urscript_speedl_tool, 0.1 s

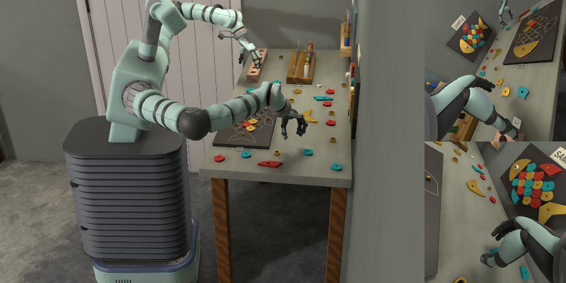R 220 839 1484, -1 100 0, 89 1 45, 41, tips 13 13 104, 18 66 105, 3 67 105. L 110 793 2033, 0 100 0, -73 0 68, 81, tips 13 10 103, 18 -89 104, 3 -90 105. Base. Camera 897, -3 50 87, 100 6 0

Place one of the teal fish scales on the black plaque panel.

speedl(in_tool([-0.217, 0.068, 0.006, 0.00, 0.00, 0.00]), a=5) # right
rq_move(128) # right
set_thumb([0.000, 0.000, 0.000]) # right
set_index([0.000, 0.000, 0.000]) # right
set_middle([0.000, 0.000, 0.000]) # right
speedl(in_tool([0.000, 0.000, 0.000, 0.00, 0.00, 0.00]), a=5) # left
rq_move(0) # left
set_thumb([0.000, 0.000, 0.000]) # left
set_index([0.000, 0.000, 0.000]) # left
set_middle([0.000, 0.000, 0.000]) # left
set_base([0.000, 0.000, 0.00])
